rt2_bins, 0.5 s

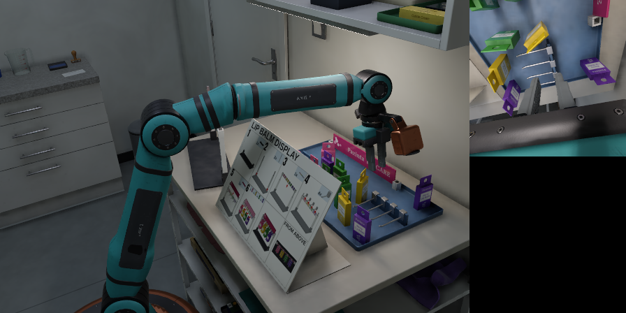R 755 -348 153, 0 -17 -98, 99 -15 3, 24. Base. Camera -135 -1032 809, 46 74 -49, 82 -56 -8

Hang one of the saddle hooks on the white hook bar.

0 133 114 92 129 127 130 197 128 128 128
